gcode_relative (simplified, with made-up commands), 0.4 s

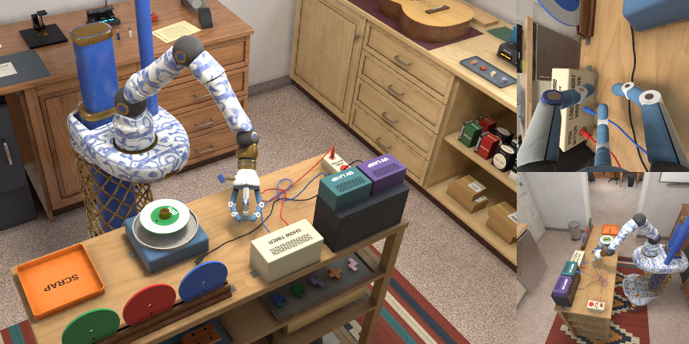R 600 48 88, 57 -49 -66, -48 46 -75, 31, tips 0 -24 147, 20 12 147, -20 12 147. Base. Camera 1575 -841 1385, -55 53 -64, 66 75 5

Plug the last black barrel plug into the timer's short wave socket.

G91 G1 X-11.7 Y-40.5 Z-22.1 A6.5 B6.8 C-24.2 S31.4
